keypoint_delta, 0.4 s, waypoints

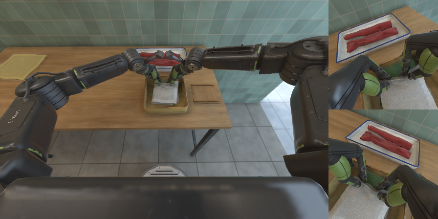R 36 474 480, -35 92 -16, -1 16 99, 2, tips 13 35 124, 26 48 125, 6 57 123, -10 43 56, -22 42 51. L -33 477 482, 37 91 -15, 0 -17 -99, 3, tips 15 -36 125, 26 -50 126, 6 -58 123, -10 -43 56, -22 -42 51. Base. Head 0 57. Camera 546, 0 84 54, 100 0 0

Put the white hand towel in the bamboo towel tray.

R500498498501498478501505530t502488500i499520501m500513502r500498507l501498508 L498499499502495475502502526t500512500i498480500m499488502r500503509l501503508 B500500500
